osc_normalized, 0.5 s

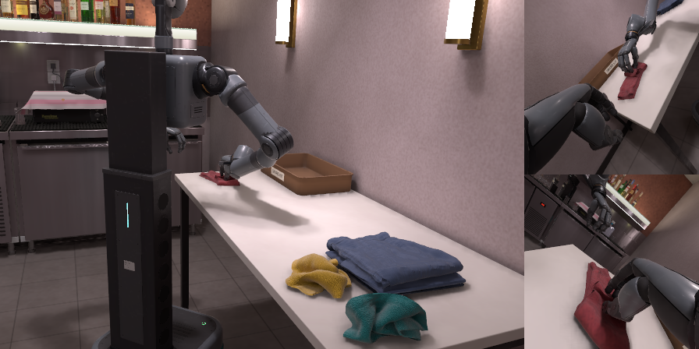R 401 -67 833, 29 32 -90, 62 65 43, 14, tips 17 31 123, 25 61 125, 6 61 125, -14 61 121. L 453 229 904, 6 -19 -98, -28 94 -20, 28, tips 17 -25 124, 26 -69 125, 6 -69 124, -15 -69 121. Base. Camera -1388 -1015 1367, 89 38 -25, 40 -91 4

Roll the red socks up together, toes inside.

[0.000, 0.000, 0.000, 0.000, 0.000, 0.000, 1.00, 0.007, 0.091, -0.032, -0.004, -0.051, -0.018, 0.000, -0.040, -0.009, 0.006, -0.045, 0.001, 0.000, 0.000, 0.000, 0.000, 0.000, 0.000, 0.42, 0.000, 0.000, 0.000, 0.000, 0.000, 0.000, 0.000, 0.000, 0.000, 0.000, 0.000, 0.000, 0.000, 0.000, 0.000]
